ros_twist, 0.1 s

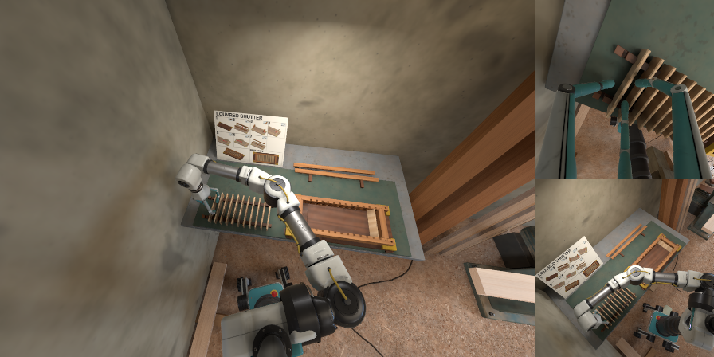R 557 186 58, -3 -8 -100, -35 -93 9, 46, tips 0 -29 199, 25 15 200, -26 15 200. Base. Camera 120 -16 997, 49 -11 -86, -21 -98 0

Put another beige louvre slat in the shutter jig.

twist: {linear: {x: 0.002, y: 0.000, z: -0.008}, angular: {x: 0.00, y: 0.00, z: 0.00}}
gripper: {position: 0.046}
thumb: {thumb_x: 0.000, thumb_y: 0.000, thumb_z: 0.000}
index: {index_x: 0.000, index_y: 0.000, index_z: 0.000}
middle: {middle_x: 0.000, middle_y: 0.000, middle_z: 0.000}
cmd_vel: {linear: {x: 0.000, y: 0.000}, angular: {z: 0.00}}
